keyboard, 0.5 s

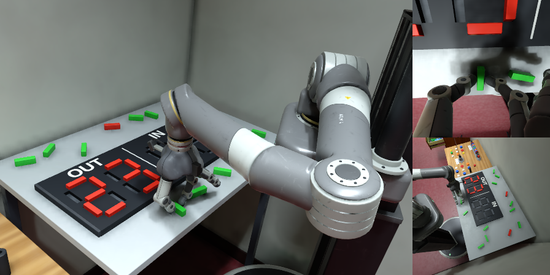R -7 610 750, 3 100 4, 65 -5 76, 17, tips 0 -22 176, 30 124 157, 0 19 178, -30 125 156. Camera 1439, 5 48 88, 99 -11 0

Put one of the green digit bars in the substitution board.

> r6 x17 thumb 0 9 -4 index 0 -7 6 middle 0 -16 -6 ring 0 -7 6
